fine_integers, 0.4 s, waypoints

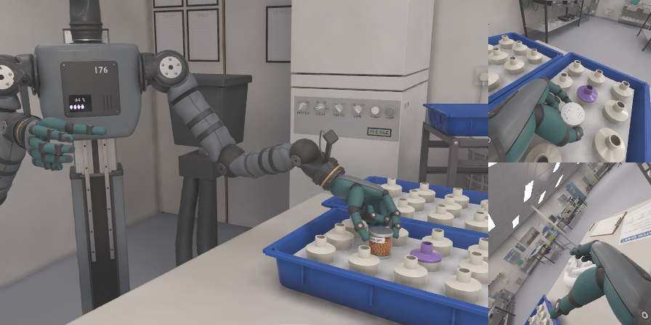R 426 -19 1042, 47 88 -5, 88 -47 2, 96, tips 15 -12 123, 21 106 124, 4 106 125, -13 107 122, -28 104 102. L 534 507 841, 69 -5 -72, -7 -100 0, 31, tips 15 -15 124, 15 -75 125, 6 -45 63, -10 -43 56, -22 -41 51. Camera 1330 -11 1200, -93 29 -23, 30 95 -1
42562,-1883,104235,-15955,-9800,-15407,9600,1493,-1201,12307,2112,10563,12425,394,10631,12533,-1256,10666,12163,-2815,10434,10224,53447,50724,84127,28889,-1049,11614,3054,1525,-1458,12431,1533,-7482,12529,636,-4543,6265,-1004,-4307,5564,-2191,-4135,5055

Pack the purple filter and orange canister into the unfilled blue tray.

42534,-1917,104252,-15937,-9799,-15426,9600,1492,-1200,12307,2112,10562,12425,393,10631,12533,-1256,10666,12164,-2816,10434,10224,52858,50311,89703,28833,-1183,11644,4764,1525,-397,12426,1531,-8935,12531,636,-4512,6908,-1000,-4078,6188,-2099,-3911,5574
